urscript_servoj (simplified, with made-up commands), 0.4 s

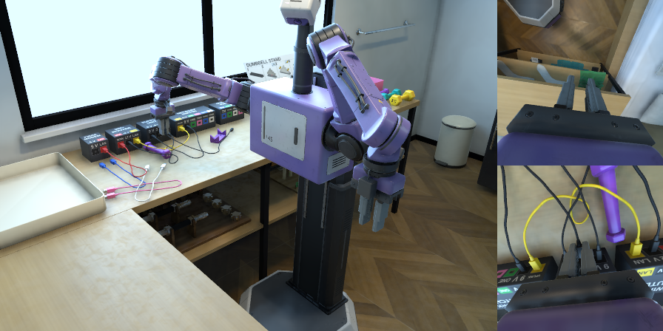R joints 115 27 -78 99 91 -72 -9, 175 -698 74, 0 -6 -100, 100 0 0, 11. L joints 160 -14 -57 114 49 -81 -42, 330 486 277, 0 0 -100, 0 100 0, 24. Torso joints 683. Base. Camera 1034 918 801, -57 -69 -45, -77 64 0
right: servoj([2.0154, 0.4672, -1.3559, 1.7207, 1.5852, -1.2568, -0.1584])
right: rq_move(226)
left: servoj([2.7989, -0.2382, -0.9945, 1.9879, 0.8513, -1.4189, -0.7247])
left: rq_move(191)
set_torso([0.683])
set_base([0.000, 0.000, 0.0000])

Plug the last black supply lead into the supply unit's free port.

right: servoj([1.9931, 0.5151, -1.3250, 1.6680, 1.5842, -1.2353, -0.1569])
right: rq_move(255)
left: servoj([2.7995, -0.2394, -0.9944, 1.9887, 0.8515, -1.4185, -0.7248])
